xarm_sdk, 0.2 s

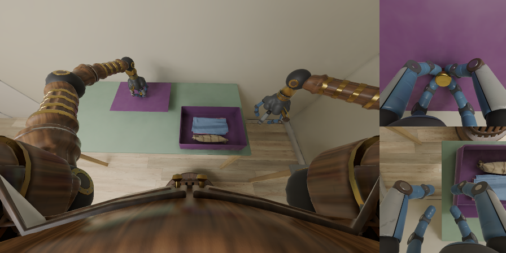R 507 -453 1056, -5 0 -100, 72 70 -4, 56, tips 0 -38 179, 38 0 179, 0 38 179, -38 0 179. L 831 397 905, 0 0 -100, -70 72 0, 17, tips 0 19 174, 17 0 173, 0 -17 173, -18 0 174. Base. Head 0 62. Camera 102 -1 1716, 46 0 -89, 0 -100 0
right.set_servo_cartesian([507.2, -453.5, 1056.2, -177.9, -2.3, 134.0])
right.set_gripper_position(243)
right.move_thumb(0.0, -37.8, 178.9)
right.move_index(37.5, 0.1, 179.0)
right.move_middle(0.1, 37.7, 179.2)
right.move_ring(-37.6, -0.1, 178.9)
left.set_servo_cartesian([830.7, 396.6, 904.8, 179.9, 0.2, -136.0])
left.set_gripper_position(72)
left.move_thumb(0.0, 19.1, 173.6)
left.move_index(17.0, 0.2, 173.4)
left.move_middle(-0.2, -17.0, 172.9)
left.move_ring(-18.0, 0.1, 173.6)
base.move(0.0, 0.0, 0.0)
head.move(0.0, 62.1)

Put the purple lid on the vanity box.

right.set_servo_cartesian([507.1, -453.7, 1056.4, -177.9, -2.3, 134.0])
right.move_thumb(0.0, -37.9, 178.9)
right.move_index(38.1, 0.1, 178.9)
right.move_middle(0.1, 37.8, 179.1)
right.move_ring(-37.8, -0.1, 178.9)
left.set_servo_cartesian([829.1, 395.1, 919.9, 179.8, -0.1, -135.9])
left.set_gripper_position(7)
left.move_thumb(0.0, 6.6, 166.0)
left.move_index(-5.6, 0.3, 157.7)
left.move_middle(0.6, 4.9, 157.9)
left.move_ring(5.5, 0.3, 157.9)
base.move(0.0, -0.1, 0.0)
head.move(0.1, 62.1)
